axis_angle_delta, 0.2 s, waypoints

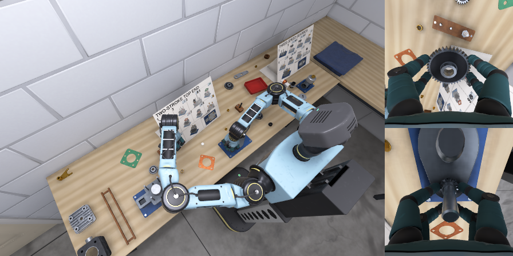R 304 26 40, -1 -1 -100, -100 0 1, 29, tips 19 -22 131, 19 23 131, -19 7 127, -19 -7 127. L 472 318 179, 0 0 -100, 95 31 0, 65, tips 19 40 131, 19 -41 131, -19 -42 131, -19 42 131. Base. Camera 131 493 1068, 35 -31 -88, -60 -80 4

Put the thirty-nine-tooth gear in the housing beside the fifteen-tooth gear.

right position: 0.0 0.0 0.0; gripper: 3.6; thumb: 0.0 -0.5 0.0; index: 0.0 0.5 0.0; middle: 0.0 0.8 0.1; ring: 0.0 -0.9 0.1
left position: 0.0 0.0 0.1; gripper: 5.0; thumb: -0.1 -2.1 -0.2; index: 0.5 3.6 -0.9; middle: 0.5 3.7 -0.9; ring: 0.5 -3.8 -0.9
base: 0.0 0.0 0.0
